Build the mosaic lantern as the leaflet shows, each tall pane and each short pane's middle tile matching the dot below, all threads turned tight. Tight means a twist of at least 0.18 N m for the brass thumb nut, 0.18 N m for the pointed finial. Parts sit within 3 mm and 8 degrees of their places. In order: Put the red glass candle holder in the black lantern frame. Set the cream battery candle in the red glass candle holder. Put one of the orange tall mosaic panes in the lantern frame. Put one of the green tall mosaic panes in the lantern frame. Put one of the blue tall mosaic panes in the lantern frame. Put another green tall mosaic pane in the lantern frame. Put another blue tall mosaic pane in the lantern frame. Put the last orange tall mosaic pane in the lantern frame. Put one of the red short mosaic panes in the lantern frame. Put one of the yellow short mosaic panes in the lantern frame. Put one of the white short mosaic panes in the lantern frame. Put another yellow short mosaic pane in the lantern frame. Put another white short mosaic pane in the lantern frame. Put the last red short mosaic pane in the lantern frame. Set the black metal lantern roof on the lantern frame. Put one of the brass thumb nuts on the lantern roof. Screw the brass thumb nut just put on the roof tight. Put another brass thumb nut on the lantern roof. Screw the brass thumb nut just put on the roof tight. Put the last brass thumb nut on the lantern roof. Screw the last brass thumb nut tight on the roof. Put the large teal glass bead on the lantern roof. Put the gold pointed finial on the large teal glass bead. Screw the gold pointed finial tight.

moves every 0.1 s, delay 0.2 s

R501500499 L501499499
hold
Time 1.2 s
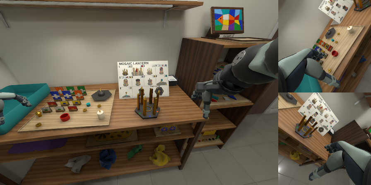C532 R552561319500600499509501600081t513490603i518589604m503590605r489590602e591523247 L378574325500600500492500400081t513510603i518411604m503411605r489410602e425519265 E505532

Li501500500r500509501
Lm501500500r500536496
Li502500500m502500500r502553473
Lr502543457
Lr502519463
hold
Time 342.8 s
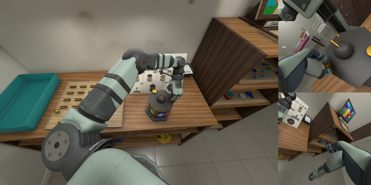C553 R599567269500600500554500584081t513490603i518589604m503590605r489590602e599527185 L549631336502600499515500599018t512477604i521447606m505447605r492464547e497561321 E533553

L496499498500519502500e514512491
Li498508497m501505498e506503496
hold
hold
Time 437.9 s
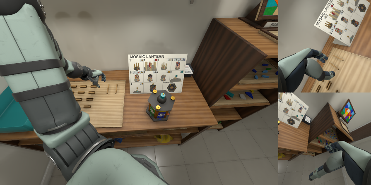C553 R600567269500600500554500584081t513490603i518589604m503590605r489590602e601528186 L437619353501600500476501403040t513487605i520434606m505434605r492467556e448515304 E533553

L456518487500486500500
L457518487499486501500
L457518488500485501500
L457518488500485501500e483521514
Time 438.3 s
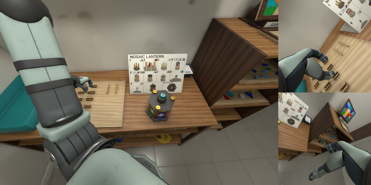C553 R600567269500600500554500584081t513490603i518589604m503590605r489590602e601528186 L418627348501600501498501400040t513487605i520434606m505434605r492467556e438521309 E533553

L458517488500485501500e485522515
L458517488500485500500
L457517488500485500500
L457517487500485501500
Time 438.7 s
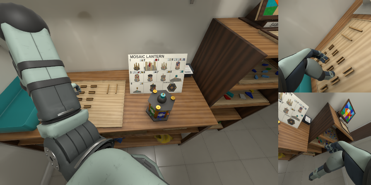C553 R600567269500600500554500584081t513490603i518589604m503590605r489590602e601528186 L398635343500600500522500402040t513487605i520434606m505434605r492467556e429530313 E533553

L458517487500485501500
L458517488500485500500
L458517488500485501500
L457517488500485501500
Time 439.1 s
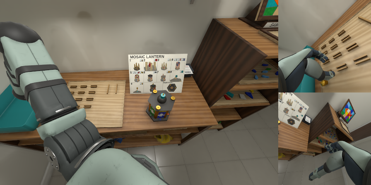C553 R600567269500600500554500584081t513490603i518589604m503590605r489590602e601528186 L379644338501600500543500410040t513487605i520434606m505434605r492467556e419539313 E533553

L457517488500485501500
L466518490500488500500
L478519493500492500500
L490519496
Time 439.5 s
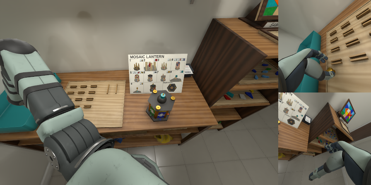C553 R600567269500600500554500584081t513490603i518589604m503590605r489590602e601528186 L361652333500600500562500422040t513487605i520434606m505434605r492467556e410549312 E533553

L497518498500499501500
L500513498
hold
hold
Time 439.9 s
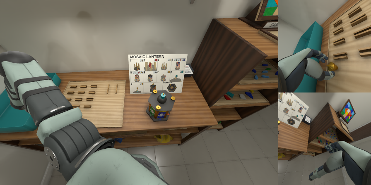C553 R600567269500600500554500584081t513490603i518589604m503590605r489590602e601528186 L356660332500600500566499425040t513487605i520434606m505434605r492467556e406555311 E533553

hold
hold
hold
hold
hold
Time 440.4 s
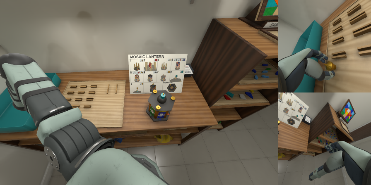C553 R600567269500600500554500584081t513490603i518589604m503590605r489590602e601528186 L356661332500600500566500425040t513487605i520434606m505434605r492467556e406555311 E533553

L501499498
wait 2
Lt500499500i500502500
L501501499t500496500i500505500m500504500
L501503499t500495500i500506500m500505500
Lt500495500i500507500m500505500
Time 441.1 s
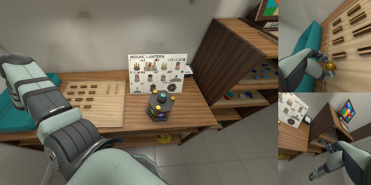C553 R600567269500600500554500584081t513490603i518589604m503590605r489590602e601528186 L357661332500600500566500425039t513486605i520435606m505434605r492467556e406555311 E533553

Lt500495500i500507500m500505500
Lt500496500i500507500m500505500
Lt500496500i500508499m500505500
Lt499500500i500502499m500505500
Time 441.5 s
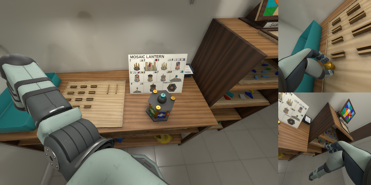C553 R600567269500600500554500584081t513490603i518589604m503590605r489590602e601528186 L357662332500600500566500425026t513481605i520443606m505441605r492467556e406556311 E533553

Lm500505500
Lt501493498i499505499m500501499r500500499
Lt501487497i499508498m500502498r500500498
Lt501487497m500503498r500500497
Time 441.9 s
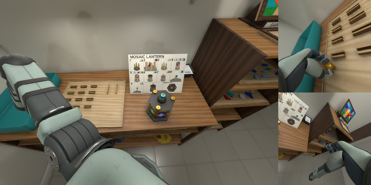C553 R600567269500600500554500584081t513490603i518589604m503590605r489590602e601528186 L357662332500600500566500425024t512482605i521446605m505445606r492467556e406556311 E533553

hold
Lr500500498
L501498499t502489498r500500498
L504490500501501500500r500500498
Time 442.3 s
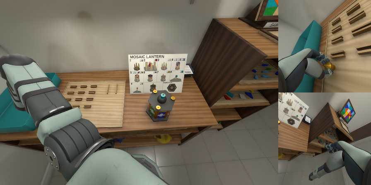C553 R600567269500600500554500584081t513490603i518589604m503590605r489590602e601528186 L357662332500600500566500425021t512480604i521447606m505444605r492467553e406556311 E533553

L511481502501502500500
L527475506500504501500r500500498
L543473510500506500500e525468505
L551472512500508500500t502487497i498508498m500505498r500500498e529466503
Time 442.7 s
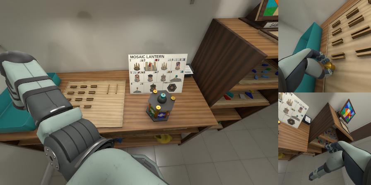C553 R600567269500600500554500584081t513490603i518589604m503590605r489590602e602528186 L361657333500600500565500424021t512480605i521447606m505444605r492467551e411549313 E533553

L553472512500508500500t503485496i498509498m500506498r500499498e533467503
L552473512500508500500e535469501
L553473513500508499500
L553472513500508499500t502485496i498510497r500499499
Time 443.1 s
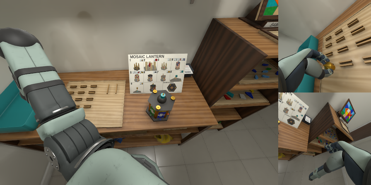C553 R600567269500600500554500584081t513490603i518589604m503590605r489590602e601528186 L383645339499600500555501417021t513479604i521447606m505445605r492466548e425534314 E533553

L552472512500508500500
L553472512500509500500
L553472513500508499500
L552472513500508499500
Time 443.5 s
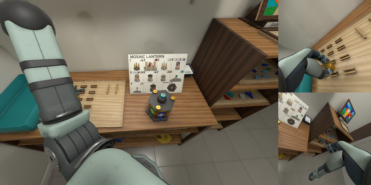C553 R600567269500600500554500584081t513490603i518589604m503590605r489590602e601527186 L407633345499600500544501410021t513479604i521446606m505445605r492465547e445522311 E533553

L552473513500508500500
L553472513500508500500
L553473512500508499500
L553474512500509499500
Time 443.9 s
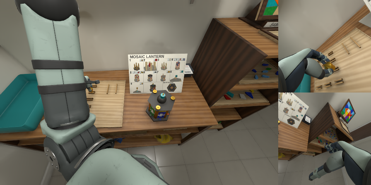C553 R600567269500600500554500584081t513490603i518589604m503590605r489590602e601528186 L430621351499600500533501406021t513479604i521446606m505445605r492465547e468514302 E533553

L554476511500509500500
L556480510500508500500
L557484508500508499500
L558490505500509499500e521502479
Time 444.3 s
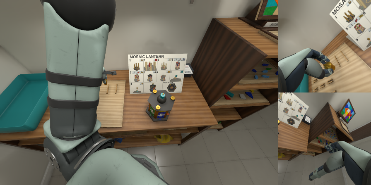C553 R600567269500600500554500584081t513490603i518589604m503590605r489590602e601528186 L455610356499600500520500402021t513479604i521446606m505445605r492465547e486513289 E533553

L558494502500510499500e505496483
L559497497500509499500e494492487
L556498493500508499500e490492492
L551499489501508500500e489494495
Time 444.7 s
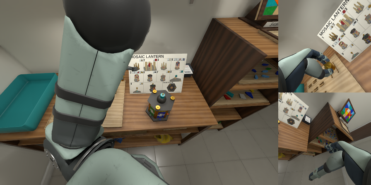C553 R600567269500600500554500584081t513490603i518589604m503590605r489590602e600528186 L481607358500600500506500400021t513479604i521446606m505445605r492465547e489511281 E533553

L544499485501507500500e490495498
L539499482500506499500e490496500
L538499479499505499500e491497503
L537499478500505499500e496499502
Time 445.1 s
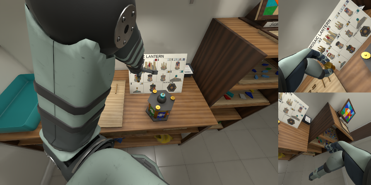C553 R600567269500600500554500584081t513490603i518589604m503590605r489590602e600528186 L503607353500600500495500400021t513479604i521446606m505445605r492465547e485509279 E533553

L536499478500505500500e500501503
L536499477500505500500e501502506
L535500477500505500500e503503507
L532500480500505500500e507505506
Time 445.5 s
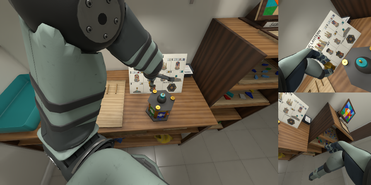C553 R600567269500600500554500584081t513490603i518589604m503590605r489590602e600528186 L520606344500600500488500401021t513479604i521446606m505445605r492465547e484509280 E533553

L525503483e508506506
L514506490500502499500e506506509
L504509496e505506511
L499506499e503504508
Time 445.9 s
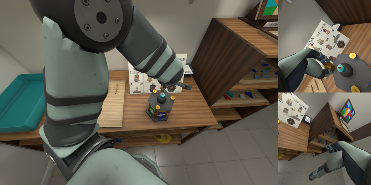C553 R600567269500600500554500584081t513490603i518589604m503590605r489590602e600528186 L533608335500600500482500402021t513479604i521446606m505445605r492465547e486511283 E533553

hold
hold
hold
hold
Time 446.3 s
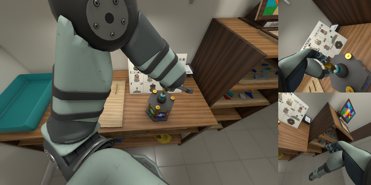C553 R600567269500600500554500584081t513490603i518589604m503590605r489590602e600528186 L534610335500600500481500402021t513479604i521446606m505445605r492465547e487511285 E533553

L498500500
hold
hold
hold
